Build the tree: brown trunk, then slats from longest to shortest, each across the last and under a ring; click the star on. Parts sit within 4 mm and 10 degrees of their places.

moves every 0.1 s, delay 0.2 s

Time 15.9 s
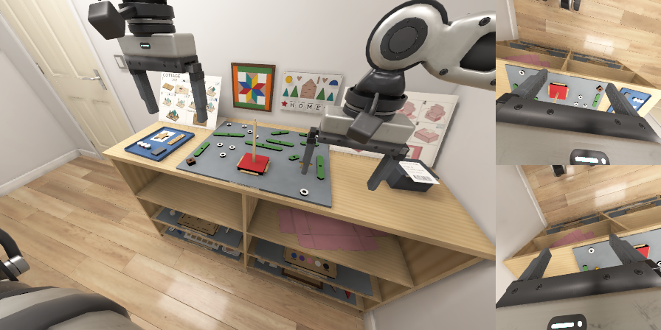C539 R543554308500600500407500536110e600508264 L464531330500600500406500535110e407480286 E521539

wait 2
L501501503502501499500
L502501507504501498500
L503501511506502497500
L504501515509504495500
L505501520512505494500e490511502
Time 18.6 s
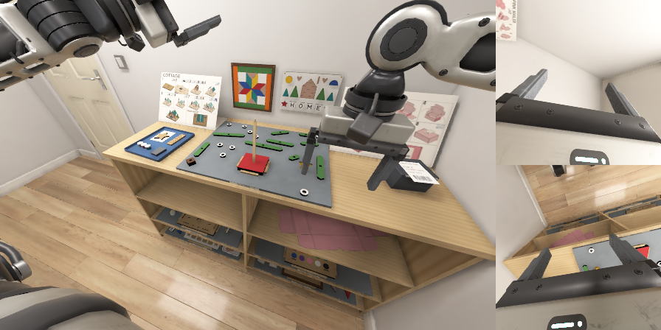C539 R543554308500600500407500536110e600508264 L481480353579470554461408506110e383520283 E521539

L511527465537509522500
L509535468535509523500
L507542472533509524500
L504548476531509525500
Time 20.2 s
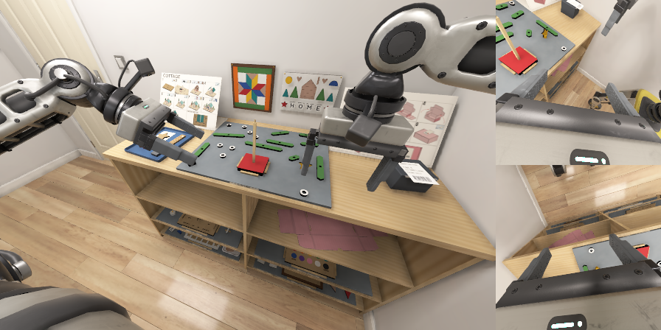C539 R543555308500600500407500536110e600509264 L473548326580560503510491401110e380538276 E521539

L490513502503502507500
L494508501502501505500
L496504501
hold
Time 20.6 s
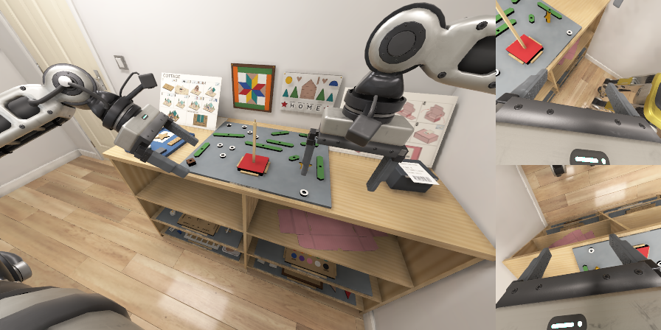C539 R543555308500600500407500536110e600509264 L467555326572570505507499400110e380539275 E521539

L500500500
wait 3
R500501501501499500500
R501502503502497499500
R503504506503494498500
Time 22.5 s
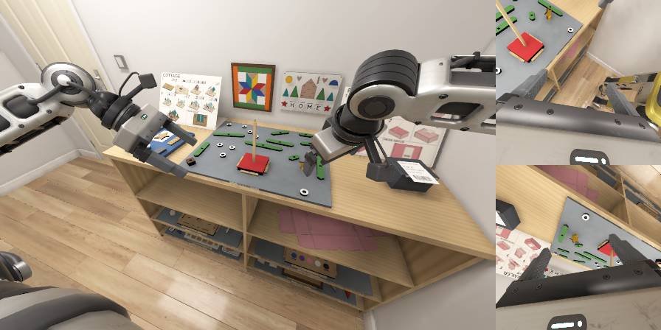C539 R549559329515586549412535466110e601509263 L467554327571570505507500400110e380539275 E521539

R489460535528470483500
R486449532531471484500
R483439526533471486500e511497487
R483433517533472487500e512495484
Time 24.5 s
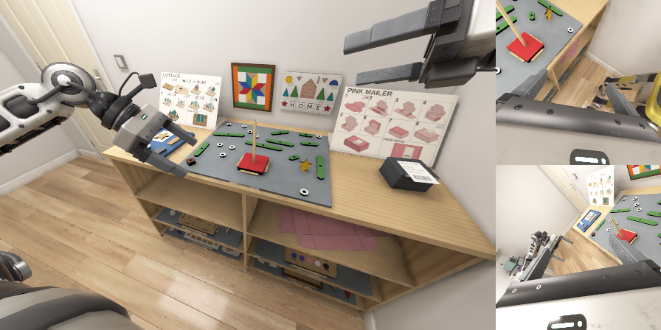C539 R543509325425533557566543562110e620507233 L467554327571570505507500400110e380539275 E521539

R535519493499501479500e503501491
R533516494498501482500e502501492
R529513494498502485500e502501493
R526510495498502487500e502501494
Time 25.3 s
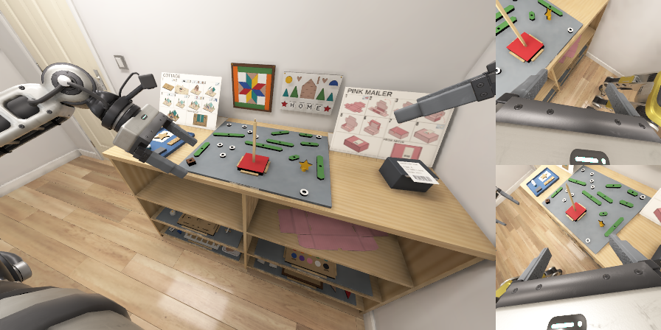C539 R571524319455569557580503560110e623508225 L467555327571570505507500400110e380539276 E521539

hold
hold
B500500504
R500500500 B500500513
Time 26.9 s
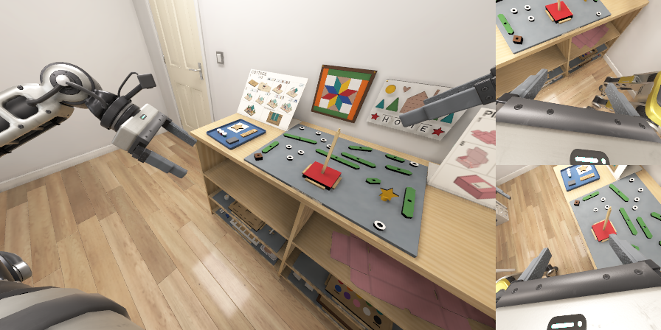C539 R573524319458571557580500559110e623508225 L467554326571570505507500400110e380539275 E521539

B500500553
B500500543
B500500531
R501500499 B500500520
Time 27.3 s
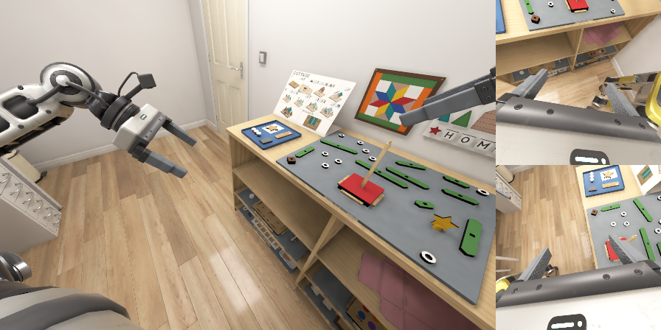C539 R573524319458571557581500559110e623508225 L467554326571570505507500400110e380539275 E521539

L501500500
R501500499 B506500501
L501500500 B517500499
B529500500
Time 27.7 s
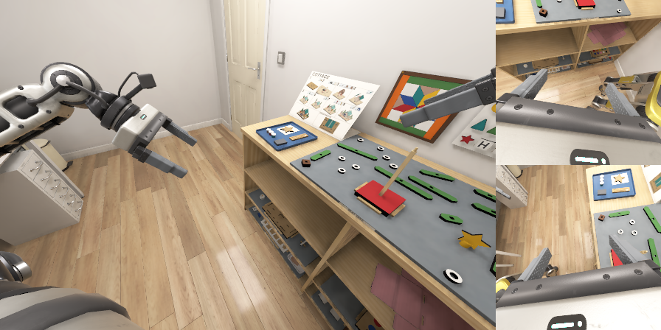C539 R573524319458571557581500559110e623508225 L467554326571570505507500400110e380539275 E521539

B539500500
R501501502 B548500500
B556500500
B561500500
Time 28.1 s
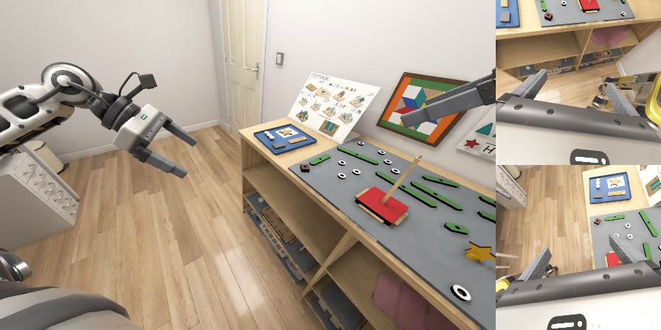C539 R573524319458571557581500559110e623508225 L467554327571570505507500400110e380539276 E521539

B564500500
B565500500
B563500500
B559500500
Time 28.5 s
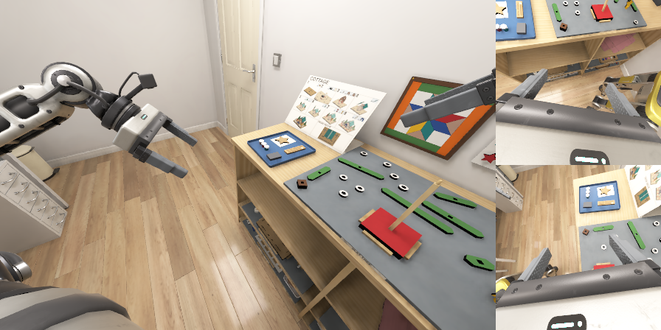C539 R573525319458571557581500559110e623508225 L467554326571571505507500400110e380539275 E521539

B553500500
B545500500
B536500500
B526500500
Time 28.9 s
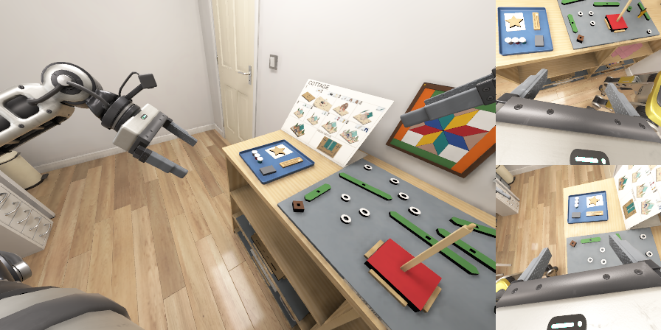C539 R573525319458571557581500559110e623508224 L467555326571571505507500400110e380539275 E521539

B514500500
B504500496
B499500482
B497500502
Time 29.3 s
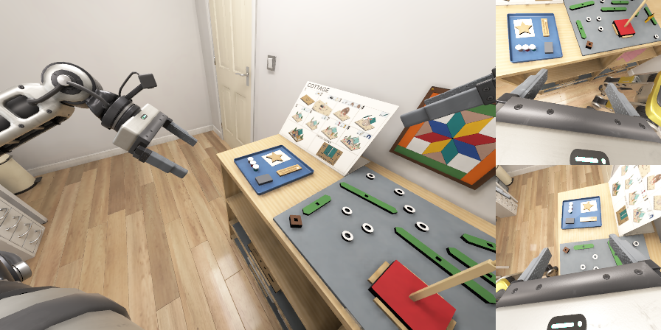C539 R573525319458571556580500559110e623508224 L467555326571571505507500400110e379539275 E521539

B492500512
B491500510
hold
hold
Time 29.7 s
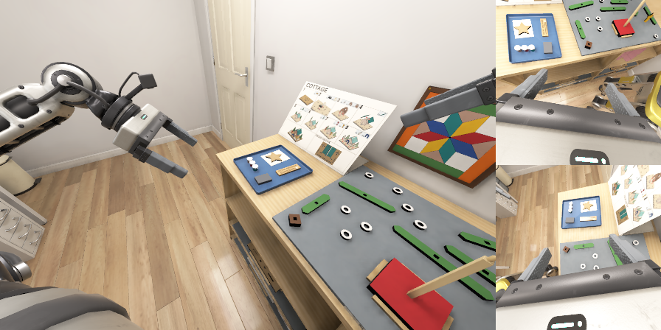C539 R573525319458571557580500559110e623508224 L467555326571571505507500400110e379539275 E521539

hold
hold
hold
hold
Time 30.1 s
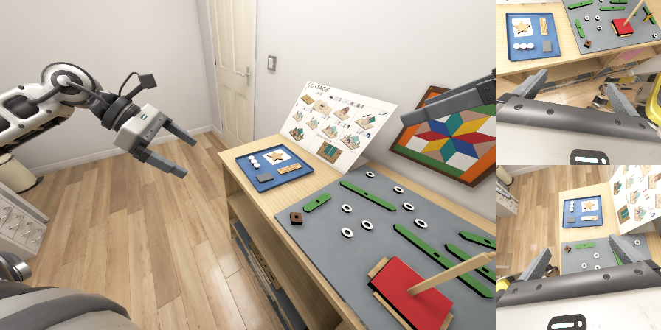C539 R573525319458571557581500559110e623508224 L467555326571571505507500400110e379539275 E521539

hold
hold
hold
hold
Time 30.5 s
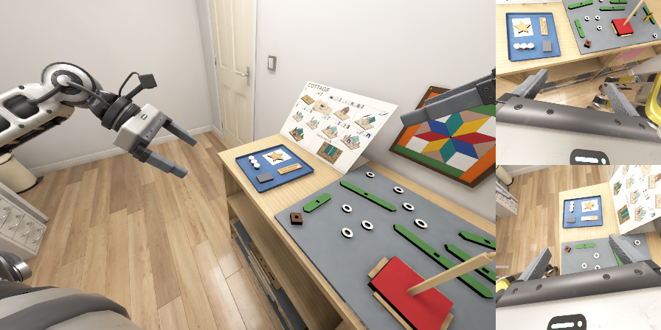C539 R573525319458571557581500559110e623508225 L467554327571570505507500400110e380539275 E521539

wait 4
R500501500 L500501500
R500505500e500505500 L500505500e500505500
R500513500e500514500 L500513500e500514500
R500521500e500521500 L500521500e500521500
R500525500e500523499 L500525500e500523499
R500527500e501524499 L500527500e500524499
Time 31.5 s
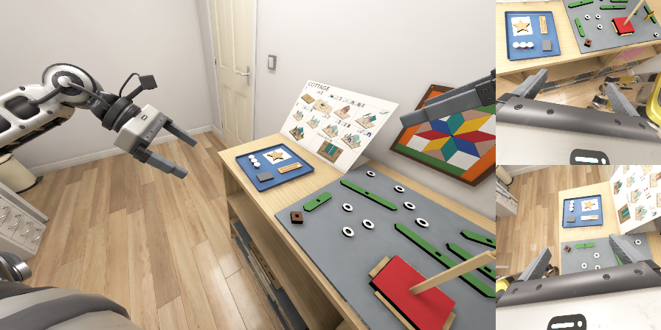C539 R573525319458571557581500559110e623508225 L467555327571570505507500400110e380539275 E521539

R500523500e501522500 L500523500e500522500
R500519500e500520500 L500519500e500519500
R500514500e499518501 L500514500e500517502
Le501510503
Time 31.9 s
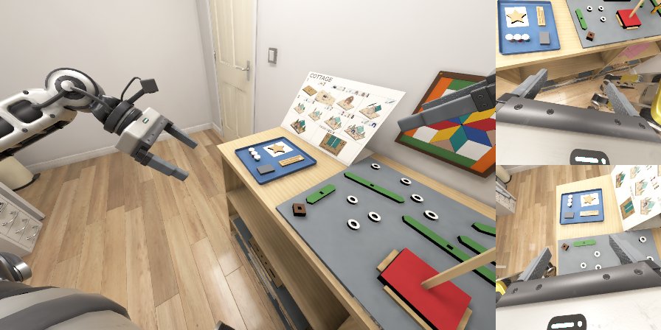C539 R573526319458571557581500559110e623509224 L467556326571570505507500400110e380540275 E521539

hold
hold
hold
hold
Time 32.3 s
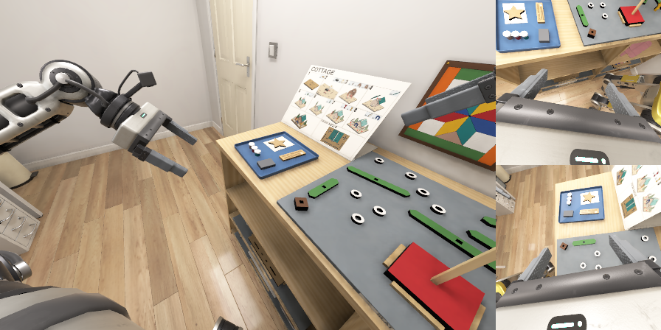C539 R573524319458571557581500559110e623508225 L467554327571571505507500400110e380539276 E521539

L500501500 E498500
E482500
E455500
E431500
E425500
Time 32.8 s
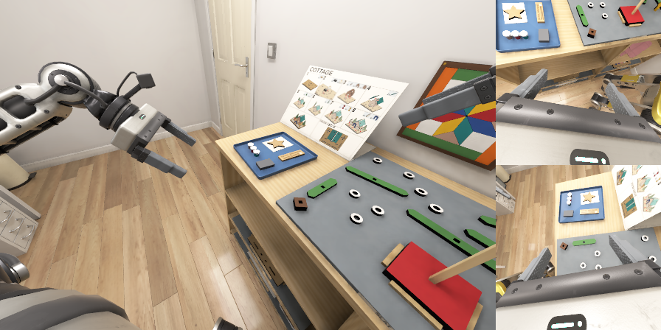C539 R571524320457571556579500561110e623508227 L465554326571570506509500400110e379539273 E520539

E443500
hold
hold
hold
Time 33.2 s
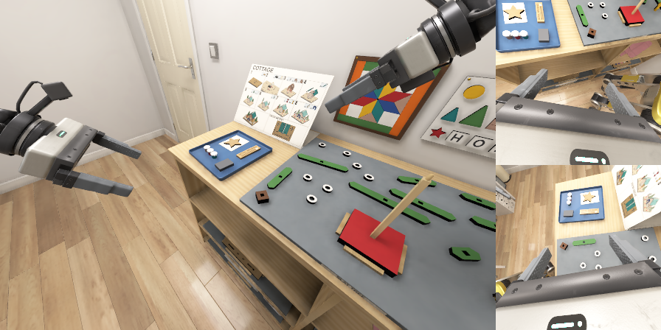C539 R542524336443571542559500581110e618508261 L439554312566570526537500407110e371539237 E503539

hold
hold
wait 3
Le501507502
Le502512504
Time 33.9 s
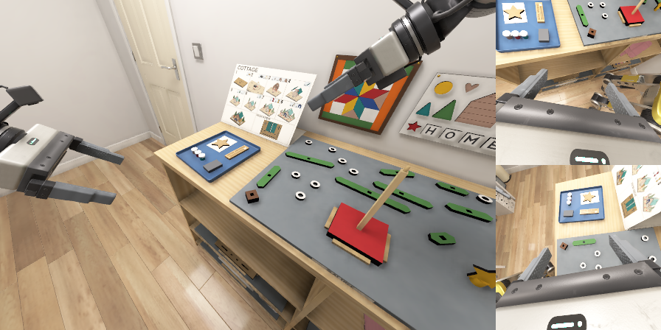C539 R537524338441571539555500583110e617508267 L435554309565570529541500409110e371539232 E501539

Le502513504
Le503514505
Le504516507
Le505519508
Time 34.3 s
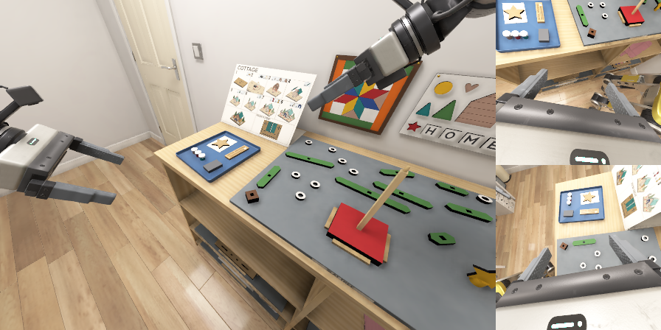C539 R537524338441571539555500583110e617508267 L435554309565570529541500409110e371543233 E501539

Le506520509
R500500500500500500460 L500500500500500500460e507520509
R506507499500500501460 L508504502500500500460e505513509
R515518499501501501460 L520509505501501499460
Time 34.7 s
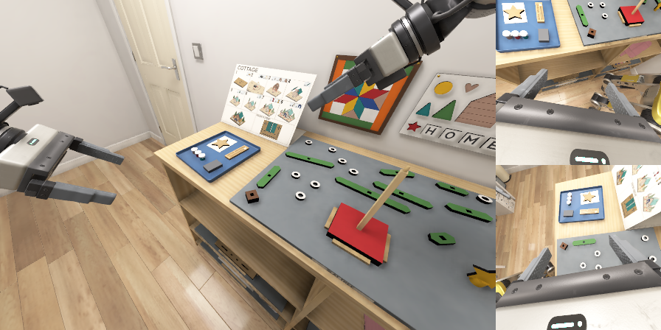C539 R537525338441571539555500583110e617508267 L435554309565570529541500409110e373551236 E501539

R525529498501502502468 L532513509501502498476
R531535497502502503500 L540516512501502497500e502498519
R534539497502503503500 L544518513501502497500e509514526
R535540497502503502500 L546519513502503497500
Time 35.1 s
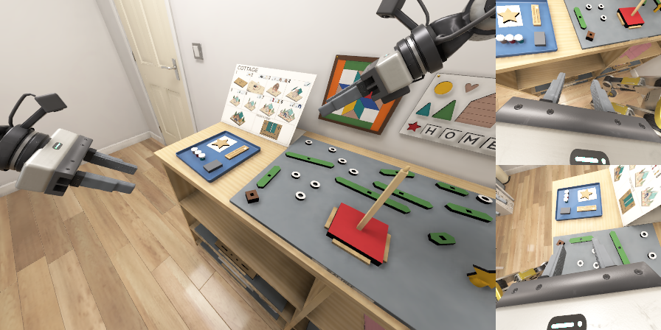C539 R543532338441570541557500582042e621513262 L443558311566569528540500408048e375553241 E501539

R535540497502502502500 L546519513502503496500
R535540497502502503500 L546519513501502496500
R534540497502503503500 L546519513501502497500
R534540497502503503500 L546519513502502497500
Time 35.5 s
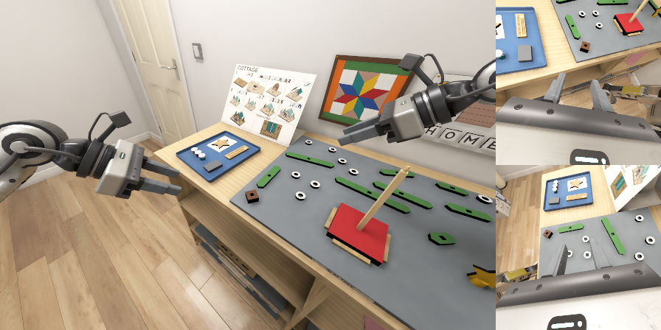C539 R559549336440566545560500580042e627523249 L463566317571566527536500407048e381562253 E501539

R535540497502503502500 L546520513502502497500
R535539497502503502500 L545520513501502497500
R534538497502502502500 L544519513501502497500
R532537497502502502500 L541517512501502497500
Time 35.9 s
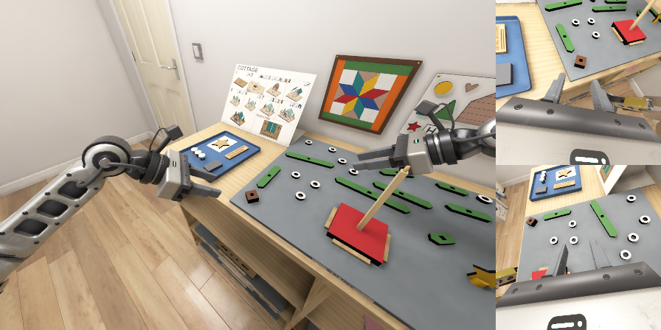C539 R574567335439562550563500577042e630529239 L483575323574562526532500405048e394573265 E501539

R526531497501502502500 L534515510501502497500
R520523498501502501500 L525511508
R511513499 L514506504500501499500
R504504500 L505502501500500499500
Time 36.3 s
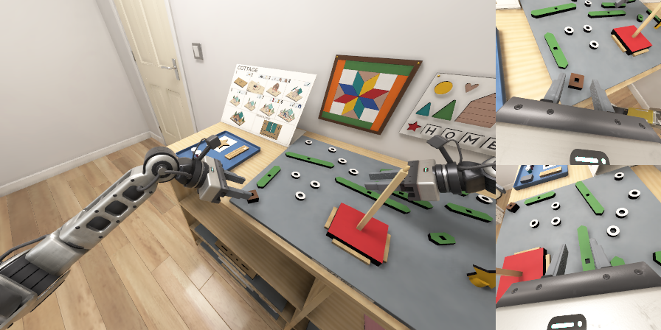C539 R587582334439558553566500575042e630531235 L501583328578558524529500404048e407579272 E501539

hold
hold
R500508500 L500509501
R500516500 L500518501500499500500
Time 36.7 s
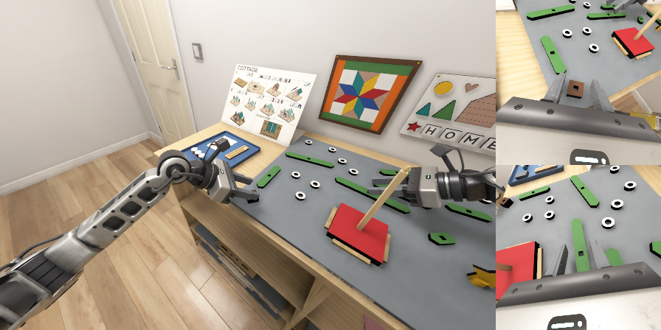C539 R591586333439558554567500575042e630531235 L505584329579557523529500404048e411581273 E501539

R500516500 L500517500
R500511499 L500511500
R500505500 L500506500
L500502500
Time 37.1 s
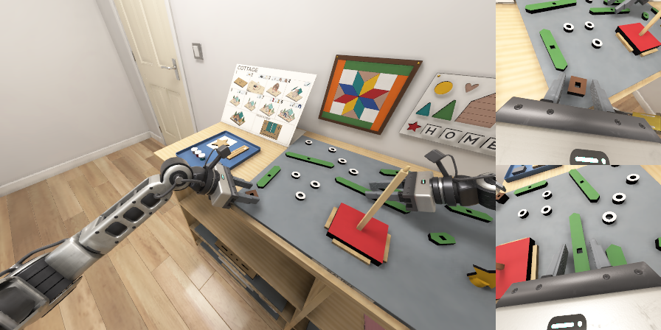C539 R590590333439558554567500575042e630532237 L505589329578557524529500404048e410582271 E501539

hold
hold
R500500500500500500460 L500500500500500500460
R500500500500500500460 L500500500500500500460
R500500500500500501460 L500500500500500500461
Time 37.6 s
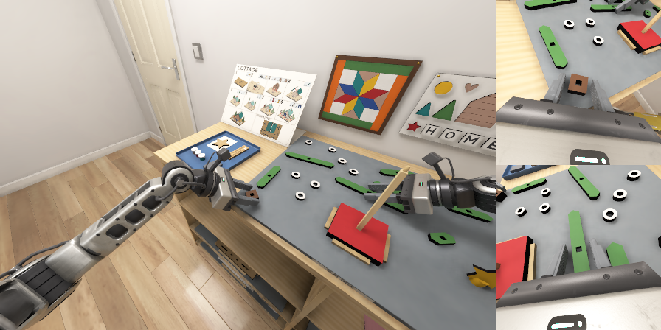C539 R590592333439558554567500575042e630532237 L505591329578557524529500404048e410583270 E501539

hold
L503494498500502500500
L510483496500507500500
L520473492500511500500
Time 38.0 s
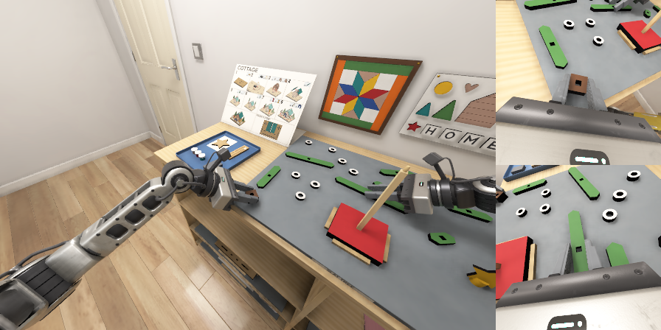C539 R591592333439557554567501575025e630532237 L505591329578557524529500404031e411583270 E501539

L529468487500514500500
L535466485500516500500e530489529
L538466485500517500500
L538465485500517500500
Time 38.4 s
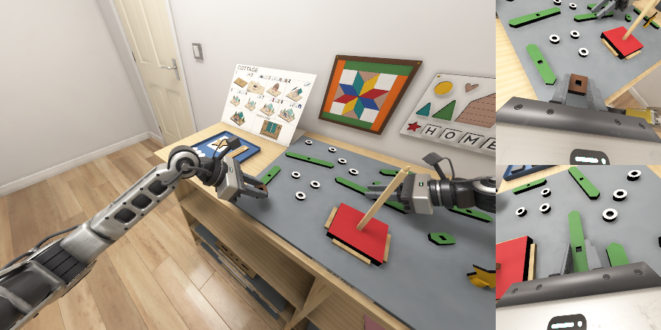C539 R591592333439558554567500575025e630532237 L513581325581557512515500401031e416579279 E501539

L536464486500516500500
L534463487500515500500
L534462487500516500500
L534462487500516500500
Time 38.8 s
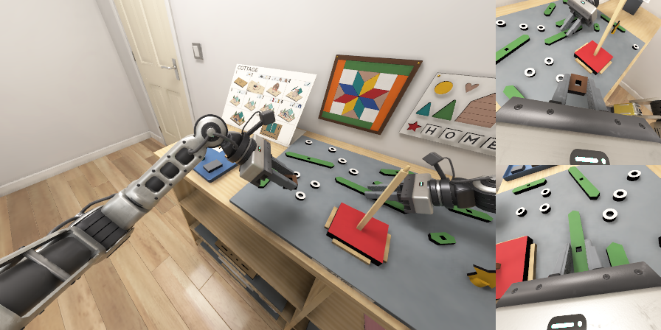C539 R590592333439558554567501575025e630532237 L529565319581557491490500401031e432571291 E501539

L534462487500515499500
L535463486500515499500
L537466485500516500500
L539472482501516500500
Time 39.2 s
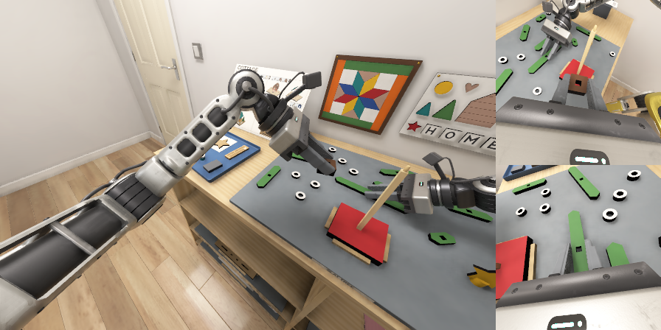C539 R590592333439558554567501575025e630532237 L544549313577557472466500406031e449557300 E501539

L539479480501515500500e541463496
L534489481500512500500e531467495
L526498486500508499500e522476496
L516507492500505499500e510489497
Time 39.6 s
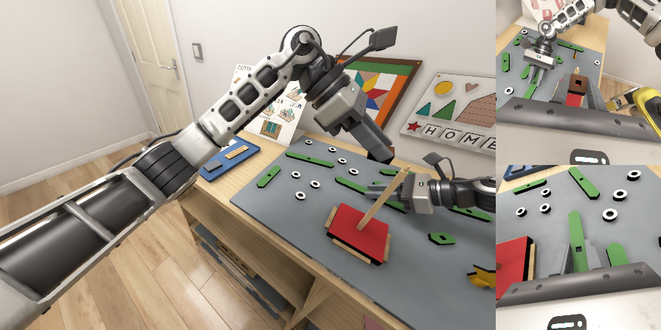C539 R590592333439558554567501575025e630532237 L561536305568558454444500417031e469541301 E501539

L506513498e502499500
L501512500
R500500500
hold
